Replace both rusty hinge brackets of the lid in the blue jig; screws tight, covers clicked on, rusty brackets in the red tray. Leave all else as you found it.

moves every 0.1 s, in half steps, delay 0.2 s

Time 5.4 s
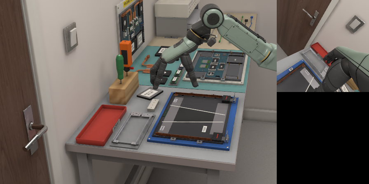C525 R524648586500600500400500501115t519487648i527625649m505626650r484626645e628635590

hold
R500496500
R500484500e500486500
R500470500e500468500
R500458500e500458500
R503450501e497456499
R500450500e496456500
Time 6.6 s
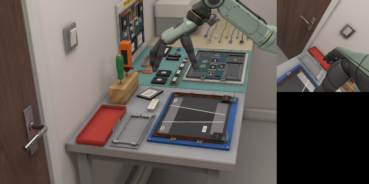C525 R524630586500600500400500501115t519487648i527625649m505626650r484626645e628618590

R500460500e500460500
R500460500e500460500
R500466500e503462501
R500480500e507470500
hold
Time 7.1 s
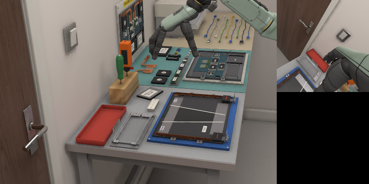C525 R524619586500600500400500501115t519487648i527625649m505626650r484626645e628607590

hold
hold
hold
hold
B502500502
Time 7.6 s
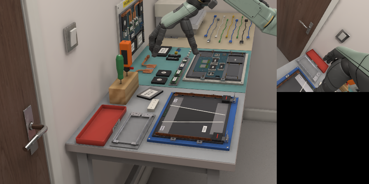C525 R524618586500600500400500501115t519487648i527625649m505626650r484626645e628605590

B512500509
B526500521
R492504498 B538501532
B545502538
B545502537
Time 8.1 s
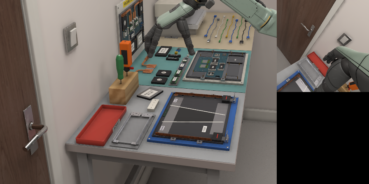C525 R516617576499600500400499496115t519487648i527625649m505626650r484626645e619605586

R501500497 B540501531
B529501522
B515500512
R507494506
hold
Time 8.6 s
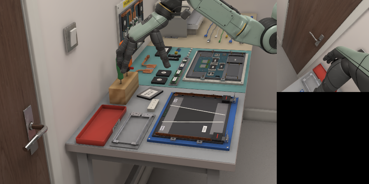C525 R499619555500600500401500485115t519487648i527625649m505626650r484626645e601605576

hold
R499500498
hold
hold
hold
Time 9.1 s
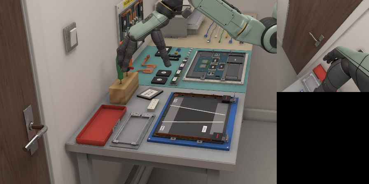C525 R499618556500600500401500485115t519487648i527625649m505626650r484626645e601605577

hold
E503496
E518479
E538457
E550443
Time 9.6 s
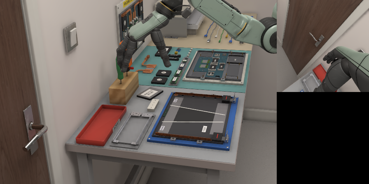C525 R499618556500600500401500485115t519487648i527625649m505626650r484626645e601605577

E544449
hold
hold
hold
hold
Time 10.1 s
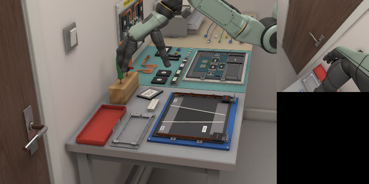C525 R499618556500600500401500485115t519487648i527625649m505626650r484626645e601605577

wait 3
Rm500499500
Ri498500500m500482500r500490501
Ri495500500m500452485r500456495
Ri493500499m502435458r502427464
Rm503448444r503437441
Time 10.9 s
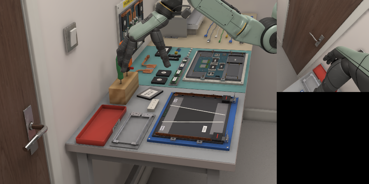C525 R499618556500600500401500485108t519487648i525625649m505604648r484611646e601605577

Rm503476456r503468446
Rm501494479
Rm500499494r500498491
Rr500501494
hold
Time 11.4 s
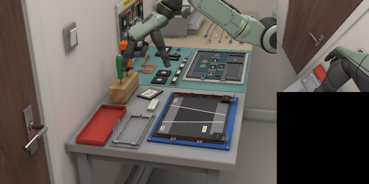C525 R499618556500600500401500485083t520487648i520625648m508553590r487547584e601605577

Rr500501497
R503502504500502500500t500503501i500490502
R509506509500506500500t500506501i500487502
R521514519500514500500t500509501i500486501
R533522529500524500500t500511500i500488500
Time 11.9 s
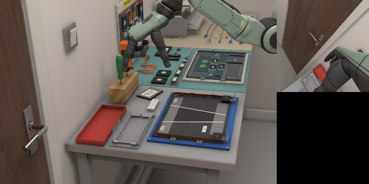C525 R500619557500600500401500487076t520490648i520617650m508553590r486548580e602606577

R543530540500530500500t500511500i500489500
R548534545500534500500t500511500i500489494
R552536548500536500500t500510500i500489488
R552538548502538500500t500510497i500495492
R553538550502538498500t500510490i500497492
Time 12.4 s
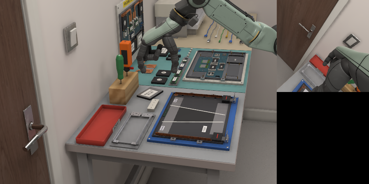C525 R512627567499600499401499516049t520507649i520596644m508553590r486548580e616613579

R552536548502536498500t501510486
R552538548502538500500t501511497i501492497m500500498r500500499
R552538548500538500500t499497504i500500499m500500499r500501500
R550538549500536498500t500499499i500500498r500501500
R550538549502536498500t499503495i500499499r500500499
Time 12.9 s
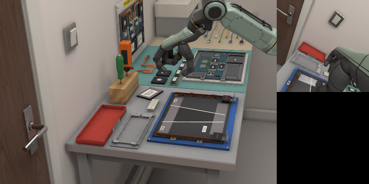C525 R526637581499600499413500550031t521521641i521590636m508553589r486548579e631618582

R552538548502538500500t501517493i502487498m500500497r500500497
R552536548502538500500t500500496i500501499m500500501r500499500
R552536548502538498500t500500499i500499499m500500501
R550536549500536498500t500504499i501496498m500500498r500500498
R550538549500536500500t500496499i500503500m500500501r500500501
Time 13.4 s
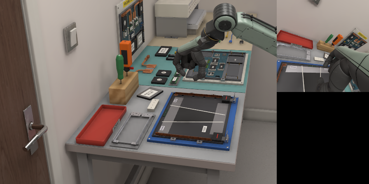C525 R541647595500600500436500577027t521524635i521588634m508552589r487548579e643620584

R552538548502538500500t500495497i499506500m500500501
R555538550502538498500
R552536548502536498500t500497499
R550536549502536500500
R552538548500538500500
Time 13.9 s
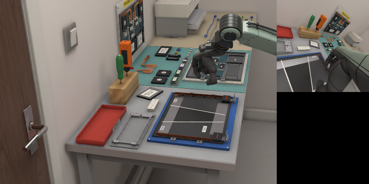C525 R555658608500600500467500594032t520521633i521592634m508553589r487548580e653621585

R552536548500538500500
R552536548502538498500
R550536549502538498500
R550536549502536500500
R548538545502534500500
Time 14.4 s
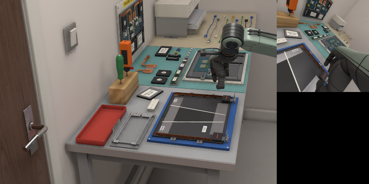C525 R569668622500600500503500600033t521520633i521592634m508553589r487548580e658621585

R540540536500532500500
R529542528500526500500
R517542518
R509538509
R505530503502500498500
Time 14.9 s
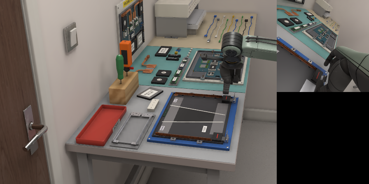C525 R579679631499600499527501596033t521520633i521592634m508553589r487548580e659621584

R502520502
hold
hold
hold
R499508496
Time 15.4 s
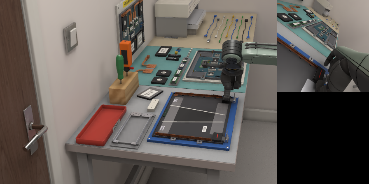C525 R579684632500600500527500596033t521520633i521592634m508553589r487548580e659621584

R499516496
R500518498
R500516498
R500510500
hold
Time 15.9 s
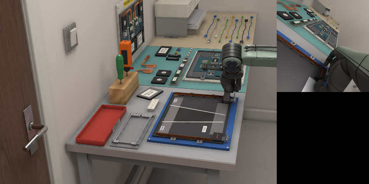C525 R579687631500600500527500596033t521520633i521592634m508553589r487548580e659621584

hold
Rt501502496i501498497
Rt501505495i501495496
Rt501505496
Ri501496499
Ri501495500
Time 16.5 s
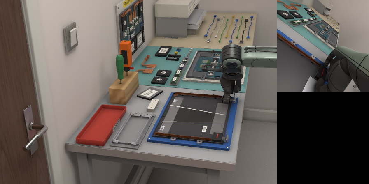C525 R579688631500600500527500596026t522525629i522588630m508553589r487548580e659621584

Rt500501500i500500501
Rt500503500i499501500
Rt500504499i500496498m500500499r500500499
Rm500500498r500501498
Rt501504499i501494499m500500497r500500497
Rt501505499i501494499m500500497r500500497
Rm500500497r500500497
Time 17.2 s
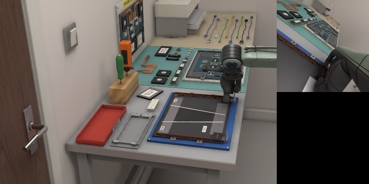C525 R579688631500600500527500596024t522526629i522587630m508553588r486549578e659621584

Rt500506498i501493498m500500497
Rt500507498i501492498r500501498
hold
Rt500509497i501491497m500500499
R500498498
R500496498t501510497i502490497m500500498r500500499
R500494500
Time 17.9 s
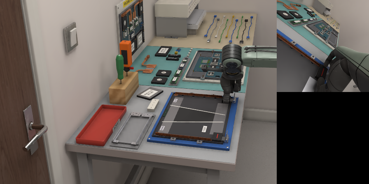C525 R579688631500600500527500596024t522526629i522586631m508553583r486549574e659621584

R500492500t501511497i502488496r500500498
R498490500t500512496m500500499
R498488500t500513496i501487495
R498484500t501514495i502486494m500500499r500501499
R502484498
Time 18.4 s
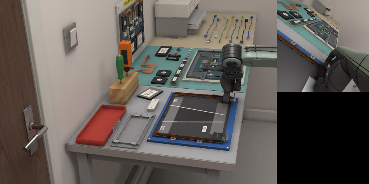C525 R579686631500600500527500596024t522526629i522586631m508553581r487549572e659621584

R502486500
R500486500t501516495i503484494m500500499r500500499
R500490500
hold
Rt501517494i502483493m500501498r500500499
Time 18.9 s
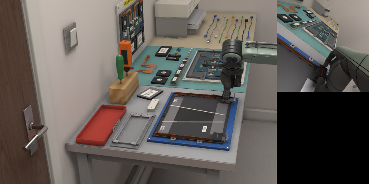C525 R579682631500600500527500596024t522526629i523586631m508553580r486550571e659621584

hold
R500500498t501519493i502482492
R497500492
R493500483t501520493i503480492m500500499r500501499
R487502468
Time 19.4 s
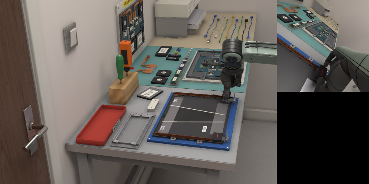C525 R579682630500600500527500596024t522526629i522586631m508554578r487550570e659621584

R483502456500500502500t501521492i504479491r500501499
R479502447
R477502443500502500500
R478504449500502500500t501522491i503478490m500500499r500500499
R481506456
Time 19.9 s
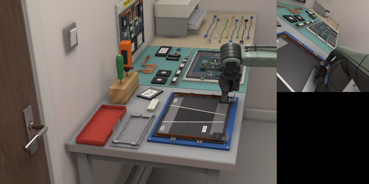C525 R574683618500600501528499596024t522526630i523586631m508554577r486551569e656621585

R490514473
R496518490
R500518498
R500512500t501517494i503483493
Rt500506498i501494498
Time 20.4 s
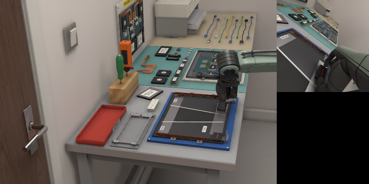C525 R572686612499600501528499596024t522526629i522586631m508554576r486551568e653621585

Rt500499500i500501500
R500500500
Rt500498500
Rt500498500i500502500
Rt499496501i499504500m500499504r500499504
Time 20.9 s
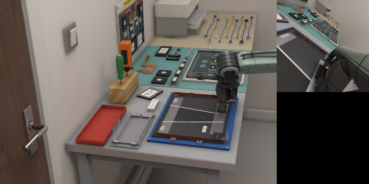C525 R572687612499600501528499596026t522525629i522587631m508554576r486551568e653621585

Rt499495504i499506503m500499508r500499506
Ri499504503m500498509r500499506
Rm500500507r500499506
Rm500500505r500499505
Rr500498505
Rm500500502r500499503
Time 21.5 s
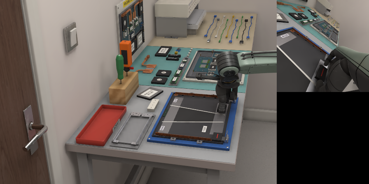C525 R572687612499600501528499596033t521520633i521593634m508552586r487550576e653621585

hold
hold
R500490500
R500480498m500500501
R497474484500500502500
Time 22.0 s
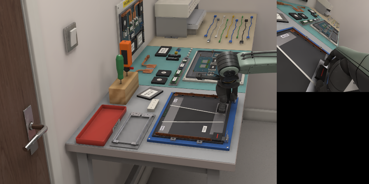C525 R572686612499600501528499596033t521520633i521593634m508552589r487548580e653621585

R490476465
R484486440501500504500
R479496418501500506500
R479500404501500506500
R476500399501500506500
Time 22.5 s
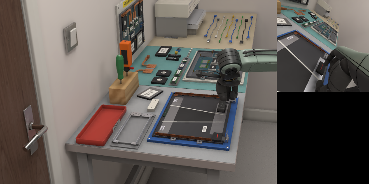C525 R569682599496600502528499596033t521520633i521593634m508552590r487548580e651621584

R476500397499498506500
R476500399499498506500
R476500401499500506500
R477502406499500506500
R482502422499500504500
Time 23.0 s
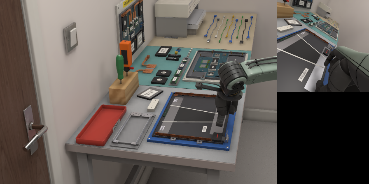C525 R562681572489599504528499596033t521520633i521593634m508552590r487548580e640620577

R484502440498500502500
R490508463
R495514483498498500500
R499510496
hold
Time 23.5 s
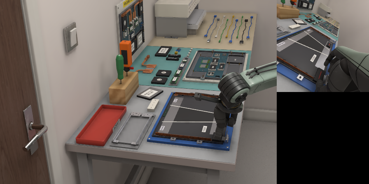C525 R558683558487599504527500596033t521520633i521593634m508552590r487548580e633618571

hold
R500506500
R500512500
R500514500
R500514500500500502500
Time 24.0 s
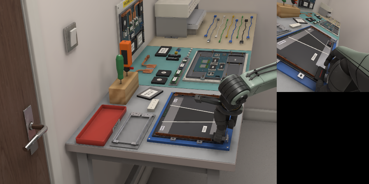C525 R558685558487599504527500596033t521520633i521593634m508552590r487548580e633618571

R500514500
R500510500
R500504500
R500502500
Rt500502497i500498497
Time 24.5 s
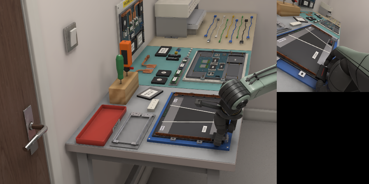C525 R558688558486599504527500596033t521520633i521593634m508552590r487548580e633618571

Rt501505495i501495496
Rt501505496i501495497
Ri501496499
Rt499498502i500499499
Rt500503501i501494498m500500498r500500499
Rt500512499i502487495m500500496r500500496
